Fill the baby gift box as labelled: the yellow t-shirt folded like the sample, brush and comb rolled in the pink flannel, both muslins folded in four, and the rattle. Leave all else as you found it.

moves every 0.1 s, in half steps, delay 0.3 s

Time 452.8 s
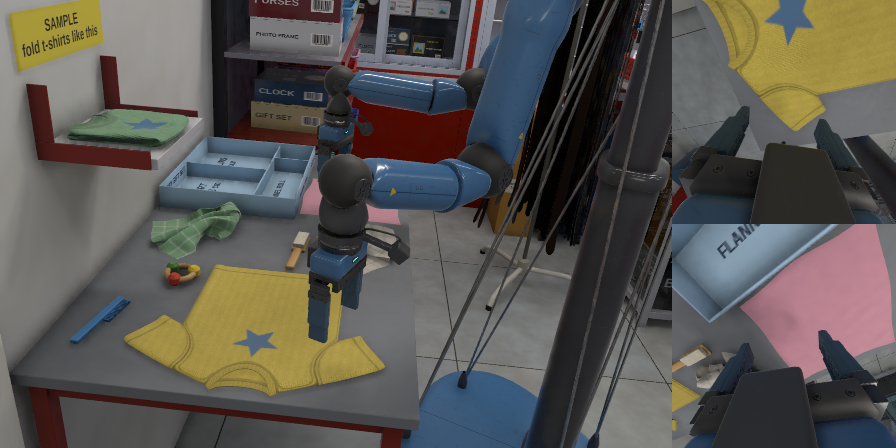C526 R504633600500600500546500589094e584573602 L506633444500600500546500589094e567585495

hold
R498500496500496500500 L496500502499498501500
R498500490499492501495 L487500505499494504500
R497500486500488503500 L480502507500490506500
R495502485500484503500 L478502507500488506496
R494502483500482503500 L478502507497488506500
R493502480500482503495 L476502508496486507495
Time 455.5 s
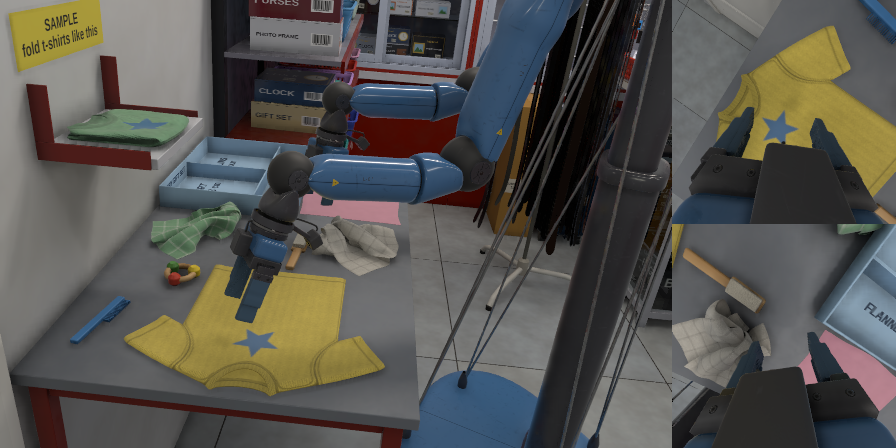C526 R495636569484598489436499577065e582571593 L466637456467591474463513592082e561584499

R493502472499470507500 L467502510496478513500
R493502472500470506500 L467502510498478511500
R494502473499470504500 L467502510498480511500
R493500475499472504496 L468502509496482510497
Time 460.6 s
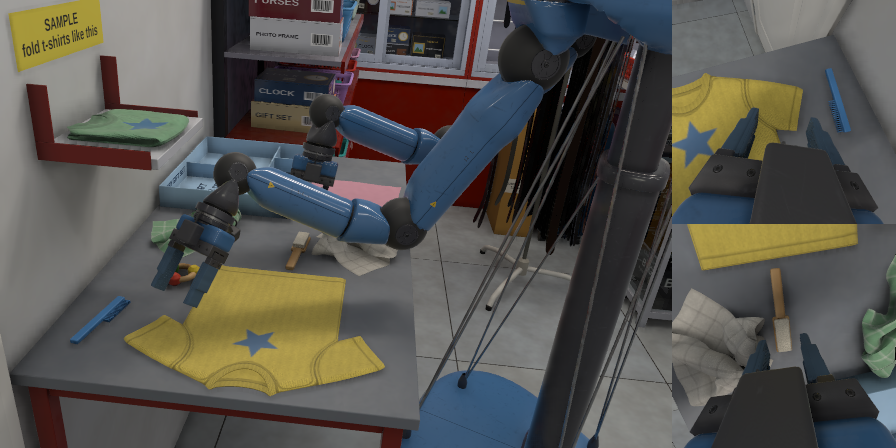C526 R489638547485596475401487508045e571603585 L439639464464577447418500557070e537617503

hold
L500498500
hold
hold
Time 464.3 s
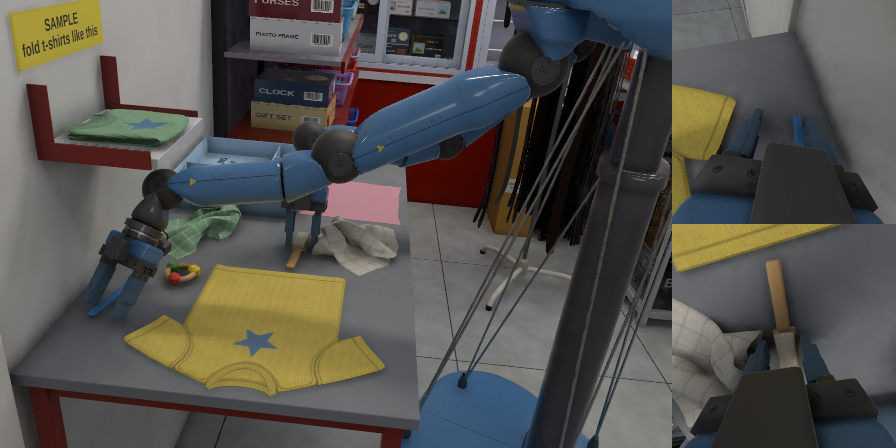C526 R488653544497598479401500512045e565598581 L407650467466576445414498552060e504586503

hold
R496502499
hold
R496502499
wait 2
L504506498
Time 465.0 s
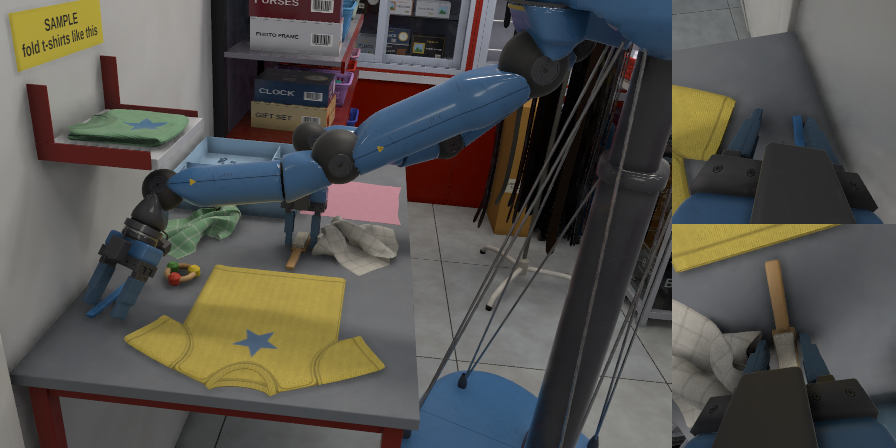C526 R488653544497598479401500512045e565598581 L407650467465576445414498552060e504586503

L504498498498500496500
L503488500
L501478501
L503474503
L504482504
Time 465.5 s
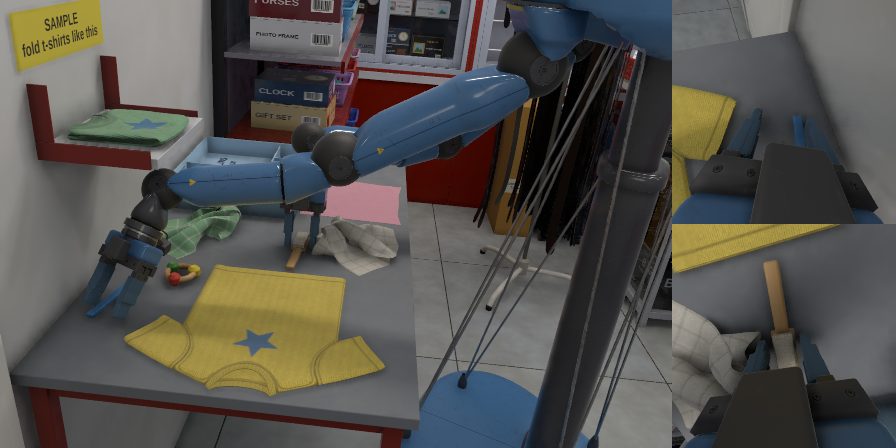C526 R488653544498598479401500512045e565598581 L407650467466576445414499552061e505587503

L502492507
L499498513501496499500
L501500523501494499500
L501500531501492499500
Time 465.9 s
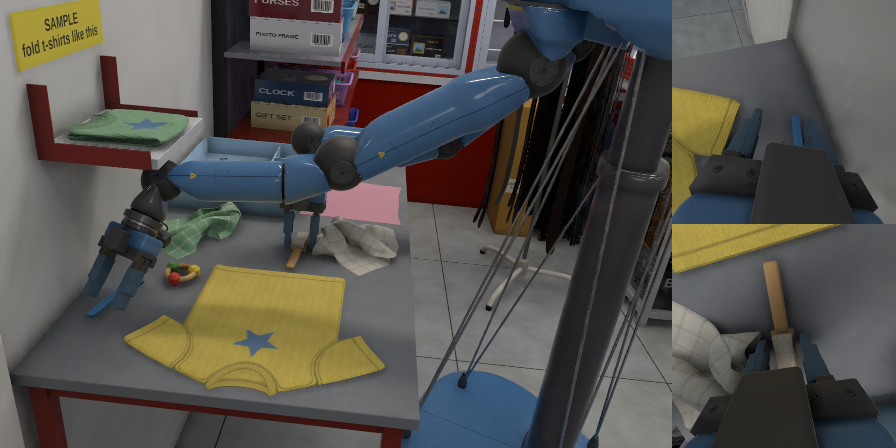C526 R488653544497598479401500512045e565598581 L408646467467577445414500552061e506589504

L502498537503492500500
L502496540503492500500
L503500538501492499500
L500498533501492499500
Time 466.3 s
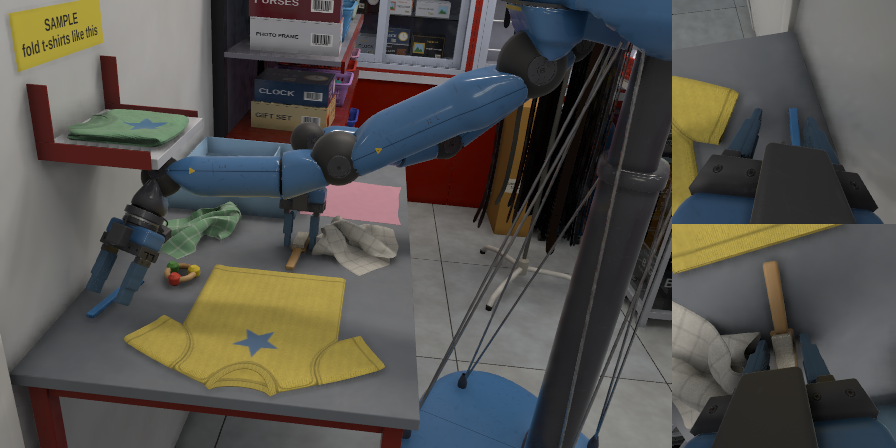C526 R487653543498598480401500512045e565598581 L408646472470577444412500548061e504586506

L500500527503494500500
L500500521503496500500
L503504514
L503502508
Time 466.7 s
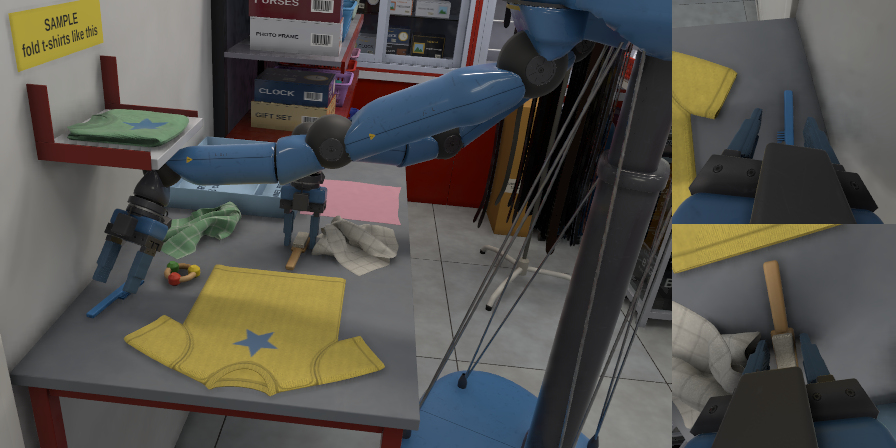C526 R488653544498598479401500512045e565598581 L408646480474578444410500543061e501580511

L502506504
L499504501
hold
hold
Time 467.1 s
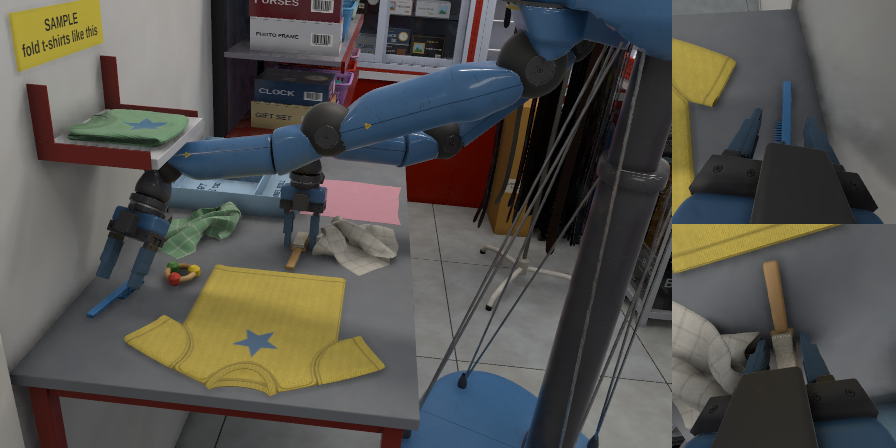C526 R488653544498598479401500512045e565598581 L408647484475579444409500541061e499575512

hold
L500500500500502500500e506514500
L500504500497504500500e514530499
L501506501497504500500e517534499
